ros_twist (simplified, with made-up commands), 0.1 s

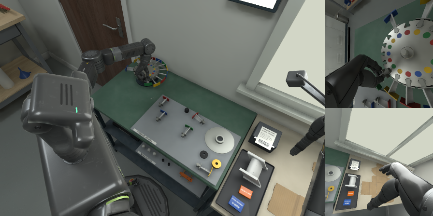R 502 -286 541, 0 0 -100, 100 0 0, 96, tips 15 -12 123, 21 106 124, 4 106 125, -13 107 122, -28 104 102. L 427 502 99, 23 -39 -89, 85 -37 38, 1, tips 15 -40 125, 24 -55 125, 7 -55 125, -10 -43 56, -22 -42 51. Base. Camera 101 -289 943, 29 52 -80, 87 -50 -1

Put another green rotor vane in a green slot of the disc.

right_twist: {linear: {x: 0.000, y: 0.000, z: 0.000}, angular: {x: 0.00, y: 0.00, z: 0.00}}
right_gripper: {position: 0.096}
right_thumb: {thumb_x: 0.000, thumb_y: 0.000, thumb_z: 0.000}
right_index: {index_x: 0.000, index_y: 0.000, index_z: 0.000}
right_middle: {middle_x: 0.000, middle_y: 0.000, middle_z: 0.000}
right_ring: {ring_x: 0.000, ring_y: 0.000, ring_z: 0.000}
right_little: {little_x: 0.000, little_y: 0.000, little_z: 0.000}
left_twist: {linear: {x: -0.004, y: 0.004, z: -0.017}, angular: {x: 0.00, y: 0.00, z: 0.00}}
left_gripper: {position: 0.000}
left_thumb: {thumb_x: 0.000, thumb_y: 0.000, thumb_z: 0.000}
left_index: {index_x: 0.000, index_y: 0.000, index_z: 0.000}
left_middle: {middle_x: 0.000, middle_y: 0.000, middle_z: 0.000}
left_ring: {ring_x: 0.000, ring_y: 0.000, ring_z: 0.000}
left_little: {little_x: 0.000, little_y: 0.000, little_z: 0.000}
cmd_vel: {linear: {x: 0.000, y: 0.000}, angular: {z: 0.00}}
